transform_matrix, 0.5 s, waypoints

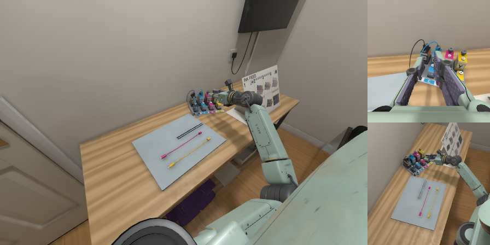R 692 -532 180, 94 -7 -34, -7 -100 2, 22. Base. Head -32 41. Camera 228 -44 531, 64 -39 -66, -52 -85 0
matrix: 0.339 -0.069 0.938 0.692 -0.007 -0.997 -0.071 -0.532 0.941 0.017 -0.339 0.180; gripper: 0.022
base: 0.000 0.000 0.000
head: -0.551 0.719

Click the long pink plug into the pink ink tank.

matrix: 0.729 -0.321 0.605 0.664 -0.242 -0.947 -0.211 -0.451 0.641 0.007 -0.768 0.158
